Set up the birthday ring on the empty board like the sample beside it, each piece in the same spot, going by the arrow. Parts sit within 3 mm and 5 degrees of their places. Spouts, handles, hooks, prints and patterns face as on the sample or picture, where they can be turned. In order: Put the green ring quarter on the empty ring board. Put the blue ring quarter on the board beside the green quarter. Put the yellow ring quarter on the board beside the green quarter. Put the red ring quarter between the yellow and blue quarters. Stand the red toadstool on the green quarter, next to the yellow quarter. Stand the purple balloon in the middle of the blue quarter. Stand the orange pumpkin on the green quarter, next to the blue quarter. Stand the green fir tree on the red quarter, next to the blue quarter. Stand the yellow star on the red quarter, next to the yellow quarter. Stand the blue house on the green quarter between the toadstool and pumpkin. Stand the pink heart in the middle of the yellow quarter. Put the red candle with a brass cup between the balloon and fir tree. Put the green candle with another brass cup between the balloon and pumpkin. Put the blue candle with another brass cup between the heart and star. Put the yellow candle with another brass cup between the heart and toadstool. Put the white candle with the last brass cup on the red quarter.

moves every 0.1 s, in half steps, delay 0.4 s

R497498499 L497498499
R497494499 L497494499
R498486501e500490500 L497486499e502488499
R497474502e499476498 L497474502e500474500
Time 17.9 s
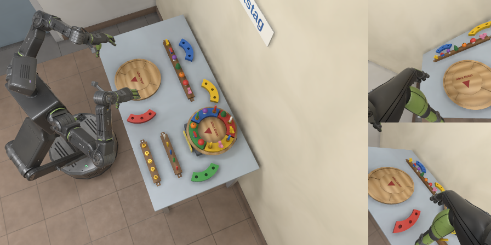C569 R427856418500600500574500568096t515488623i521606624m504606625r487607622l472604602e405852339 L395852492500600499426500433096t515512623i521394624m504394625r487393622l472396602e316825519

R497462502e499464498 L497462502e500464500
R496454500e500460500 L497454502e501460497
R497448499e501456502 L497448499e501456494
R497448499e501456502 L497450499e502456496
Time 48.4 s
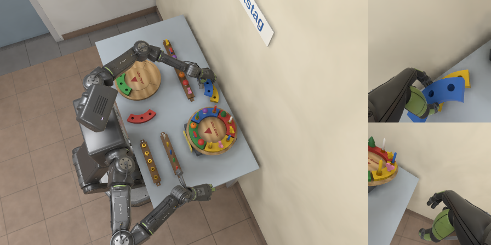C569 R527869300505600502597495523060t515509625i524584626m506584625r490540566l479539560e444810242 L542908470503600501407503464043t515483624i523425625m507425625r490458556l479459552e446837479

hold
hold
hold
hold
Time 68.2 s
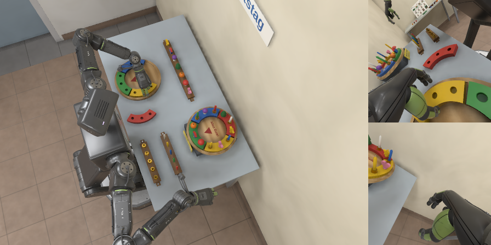C569 R528869296505600502597495523060t515509625i524584626m506584625r490540566l479539560e446810238 L442912462503600498459503591060t514491624i524416625m506415625r490460563l478460555e371827492

Ll501500501
Lr500501501
hold
Ll500501501 B501503504
B502512516
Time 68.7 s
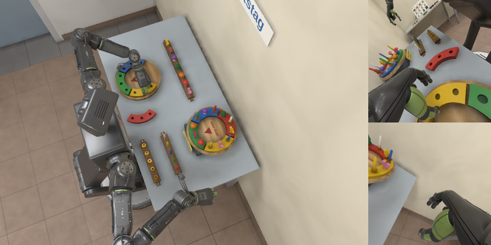C569 R528869296505600502597495523060t515509625i524584626m506584625r490540566l479539560e446810238 L442909462503600498459503591060t514491624i524416625m506415625r490459566l479460558e369826492

B504524534
B505536549
B506544560
B507548565
B507547565
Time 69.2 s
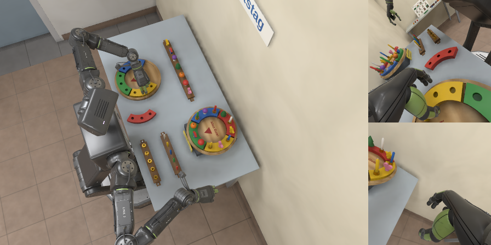C569 R530869302505600503596495526060t515509625i524584626m506584625r490540566l479539560e448810240 L439908465502600499456502590060t514491624i524416625m506415625r490460567l479461560e366826493

B506543559
B505535548
B503525535
B501511517
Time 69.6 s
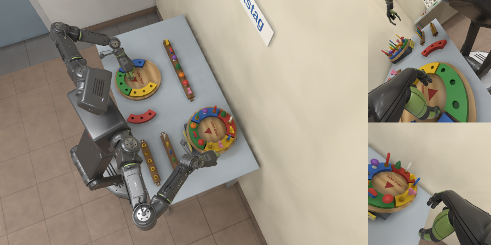C569 R533868347504600503590495544060t515509625i524584626m506584625r490540566l479539560e464810267 L413909490503600498440503580060t514491624i524416625m506415625r490460567l479461560e339826501

hold
hold
hold
hold
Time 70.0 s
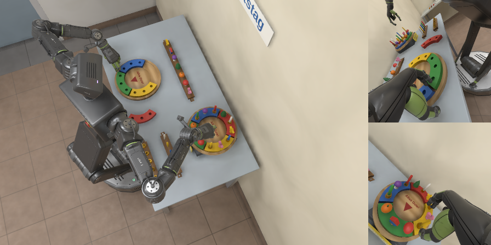C569 R530868377504600503583495555060t515509625i524584626m506584625r490540566l479539560e473810292 L392909503503600499430503572060t514491624i524416625m506415625r490460567l479461560e315826505

hold
hold
hold
hold
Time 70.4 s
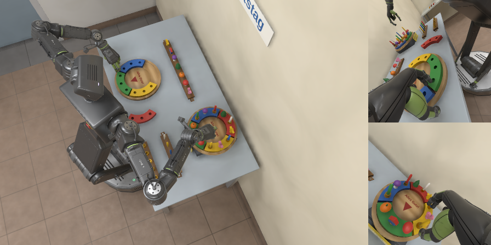C569 R531869374504600504583495555060t515509625i524584626m506584625r490540566l479539560e473810292 L394908501503600499430503572060t514491624i524416625m506415625r490460567l479461560e314826505

hold
L510498496t501501500i500499500m500499500
L517498494
L527496490
